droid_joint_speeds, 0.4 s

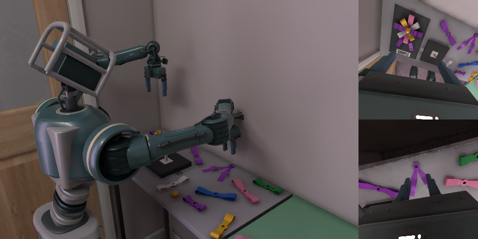R joints 96 27 -100 64 -88 81 -137, 613 -194 95, 13 -2 -99, -11 -99 1, 39. L joints 124 28 -104 69 -63 102 -139, 522 181 316, 0 0 -100, 0 -100 0, 110. Torso joints 405. Base. Camera -333 -920 689, 63 69 -35, 73 -68 -4

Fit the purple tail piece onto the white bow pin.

[-0.21, -0.14, -0.03, -0.25, -0.06, -0.18, -0.09, 0.65, 0.00, 0.00, 0.00, 0.00, 0.00, 0.00, 0.00, 0.00, 0.000, 0.000, 0.000, 0.000]
